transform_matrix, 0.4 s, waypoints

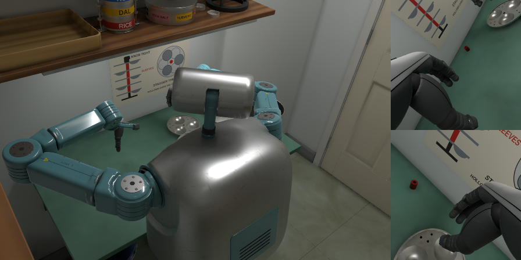R 639 -279 123, -4 16 -99, 97 22 0, 34, tips 15 23 124, 21 71 126, 4 71 125. L 482 83 192, 0 0 -100, -87 50 0, 70, tips 15 -5 124, 21 -89 125, 4 -89 125. Base. Camera -448 501 1042, 60 -51 -62, -61 -79 6
right matrix: -0.220 0.975 -0.041 0.639 0.961 0.224 0.163 -0.279 0.168 -0.004 -0.986 0.123; gripper: 0.034; thumb: 0.015 0.023 0.124; index: 0.021 0.071 0.126; middle: 0.004 0.071 0.125
left matrix: -0.495 -0.869 0.001 0.482 -0.869 0.495 0.003 0.083 -0.003 0.001 -1.000 0.192; gripper: 0.070; thumb: 0.015 -0.005 0.124; index: 0.021 -0.089 0.125; middle: 0.004 -0.089 0.125
base: 0.000 0.000 0.000

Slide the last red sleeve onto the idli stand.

right matrix: -0.179 0.984 -0.002 0.709 0.983 0.179 0.029 -0.158 0.029 0.003 -1.000 0.083; thumb: 0.016 0.022 0.124
left matrix: -0.495 -0.869 0.000 0.482 -0.869 0.495 0.003 0.083 -0.003 0.001 -1.000 0.192; thumb: 0.015 -0.004 0.124; index: 0.021 -0.090 0.125
base: 0.001 0.000 0.000
